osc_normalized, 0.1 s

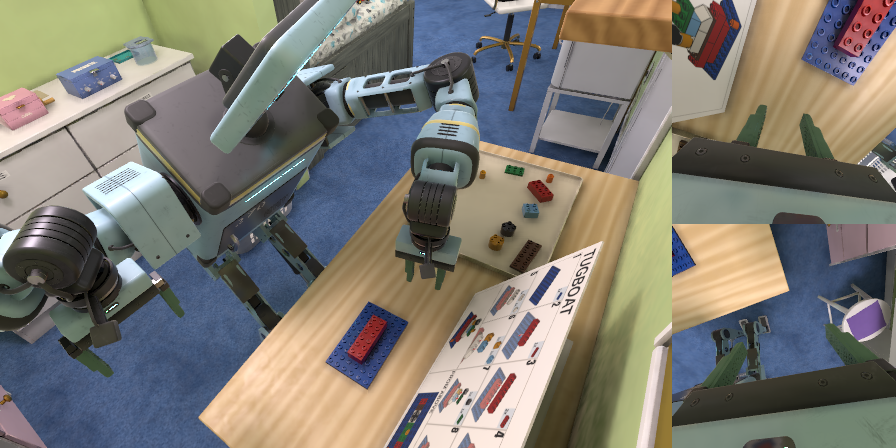R 301 -379 224, 0 0 -100, 0 -100 0, 110. L 521 63 66, 1 -2 -100, -96 -29 0, 48. Base. Camera 743 -357 718, -52 47 -71, 75 66 -11

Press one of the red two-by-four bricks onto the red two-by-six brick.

[0.000, 0.000, 0.000, 0.000, 0.000, 0.000, -1.00, 0.032, 0.168, -0.004, 0.003, 0.001, 0.055, 0.14, 0.000, 0.000, 0.000]
